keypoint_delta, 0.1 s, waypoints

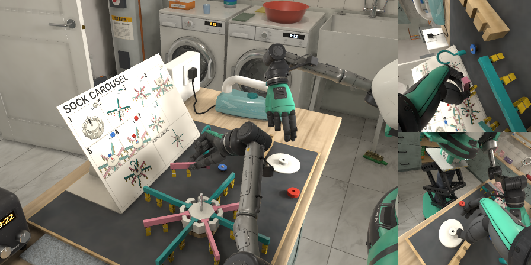R 253 526 868, 19 98 -3, -9 -1 -100, 35, tips 15 22 124, 23 72 125, 7 72 125, -10 41 66, -21 39 59. L -14 578 785, -80 60 -5, -6 -16 -99, 2, tips 15 -38 124, 24 -56 125, 5 -55 125, -10 -43 56, -22 -42 51. Base. Camera 648, 0 52 86, 100 0 0

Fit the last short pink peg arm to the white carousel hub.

R503501519507499502501499494t500500500i500499500m500500500r500500499l500500499 L503509507498496496496495488t501486495i498507497m500508496r500500500l501500500 B500500500
